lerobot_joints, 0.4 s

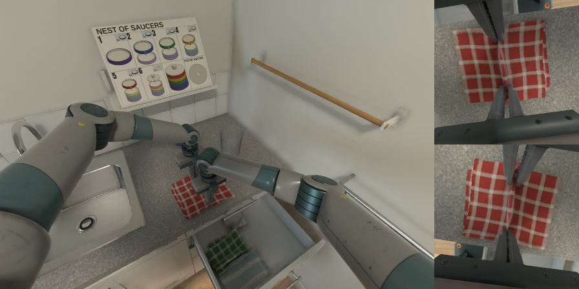R joints 61 -2 -87 69 59 -81 31, 586 129 933, 3 3 -100, 66 -75 0, 2. L joints 81 25 -120 68 98 -56 -97, 686 219 933, -4 -4 -100, -66 75 0, 10. Torso joints 940. Base. Head 10 42. Camera 141 17 1671, 73 13 -67, 17 -99 0
{"right_j1.pos": 60.6, "right_j2.pos": -2.2, "right_j3.pos": -86.7, "right_j4.pos": 69.4, "right_j5.pos": 59.2, "right_j6.pos": -81.2, "right_j7.pos": 31.2, "right_grip.pos": 2, "left_j1.pos": 81.4, "left_j2.pos": 25.4, "left_j3.pos": -119.5, "left_j4.pos": 68.5, "left_j5.pos": 98.3, "left_j6.pos": -56.2, "left_j7.pos": -96.7, "left_grip.pos": 8, "t1.pos": 939.8, "forward.pos": 0.0, "left.pos": 0.0, "turn_left.pos": 0.0, "pan.pos": 9.9, "tilt.pos": 42.0}

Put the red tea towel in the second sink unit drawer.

{"right_j1.pos": 61.8, "right_j2.pos": -1.3, "right_j3.pos": -85.6, "right_j4.pos": 72.7, "right_j5.pos": 59.8, "right_j6.pos": -83.1, "right_j7.pos": 32.6, "right_grip.pos": 0, "left_j1.pos": 83.6, "left_j2.pos": 26.6, "left_j3.pos": -118.9, "left_j4.pos": 71.3, "left_j5.pos": 98.2, "left_j6.pos": -58.0, "left_j7.pos": -95.5, "left_grip.pos": 4, "t1.pos": 940.1, "forward.pos": 0.0, "left.pos": 0.1, "turn_left.pos": 0.0, "pan.pos": 9.8, "tilt.pos": 42.0}
